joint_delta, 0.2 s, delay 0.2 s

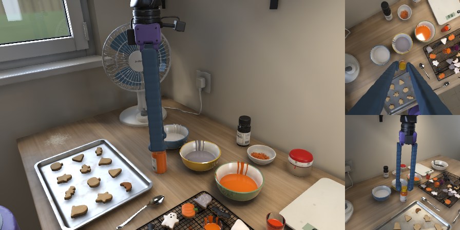R joints 53 9 116 0 54 -154, 335 -410 117, -1 0 -100, -98 -18 1, 37. Torso joints 50. Camera -263 -571 476, 89 17 -43, 16 -99 -5

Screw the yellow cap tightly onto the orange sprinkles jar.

R501504503502494879491
